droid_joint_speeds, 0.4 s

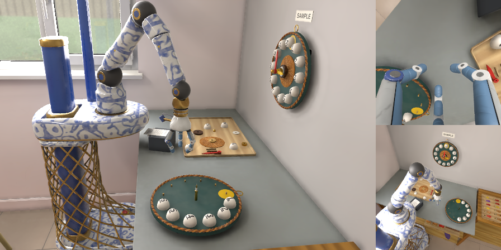R joints 37 32 -2 121 1 26 -64, 365 -244 106, 1 -1 -100, 91 41 0, 54, tips 0 -35 147, 31 18 146, -30 18 146. Torso joints 582. Base. Camera 259 -1326 660, 11 92 -38, 99 -11 3

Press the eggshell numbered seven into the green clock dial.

[-0.61, -0.14, -0.02, 0.23, 0.01, -0.09, 0.58, 0.62, 0.000, 0.000, 0.000, 0.000, 0.000, 0.000, 0.000, 0.000, 0.000, 0.000, 0.000, 0.000, 0.000]
